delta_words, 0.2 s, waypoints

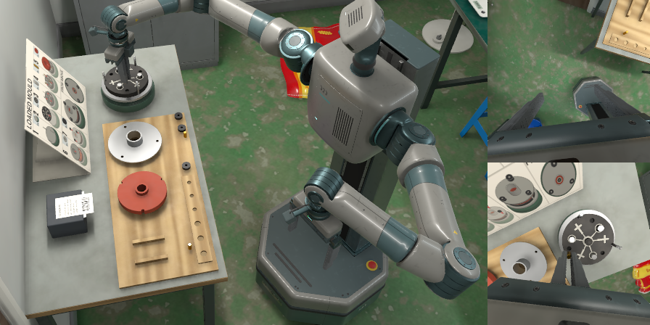R -371 1462 1509, 1 100 0, 35 0 94, 10. L 215 1314 758, 0 100 0, -60 0 80, 128. Base. Camera 1608, 3 79 61, 100 -3 0

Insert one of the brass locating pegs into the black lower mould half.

R left 2 down 30 away 2 cw 2 tipleft 1 close 10 L right 0 B500500500
